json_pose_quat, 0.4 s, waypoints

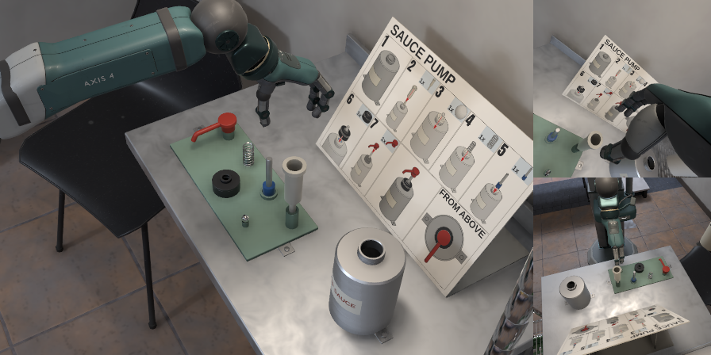R 693 10 282, 0 0 -100, 100 -1 0, 66, tips 15 6 124, 24 86 125, 6 88 125. Camera 353 -771 1075, 24 62 -74, 94 -35 0
{"arm": {"position": [0.693, 0.010, 0.282], "rotation": [0.002, -0.711, -0.703, 0.000], "gripper": 0.066, "thumb": [0.015, 0.006, 0.124], "index": [0.024, 0.086, 0.125], "middle": [0.006, 0.088, 0.125]}}

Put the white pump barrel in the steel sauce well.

{"arm": {"position": [0.699, 0.002, 0.211], "rotation": [0.002, -0.713, -0.701, 0.000], "gripper": 0.059, "thumb": [0.015, 0.009, 0.125], "index": [0.024, 0.085, 0.125], "middle": [0.006, 0.086, 0.125]}}
